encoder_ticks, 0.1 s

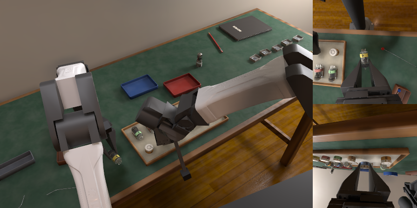R joints 55 43 84 26 129 49, 420 70 36, 72 -7 -69, 7 100 -3, 24. L joints 3 55 62 84 80 21, 414 233 47, -36 -16 -92, -35 94 -3, 21. Camera -59 261 686, 67 -24 -70, -36 -93 -3
2671,2540,3004,2340,3514,2602,24,2085,2671,2754,3005,2953,2290,21

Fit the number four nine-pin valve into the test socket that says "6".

2615,2515,2971,2361,3418,2487,23,2122,2632,2725,2960,2911,2216,11
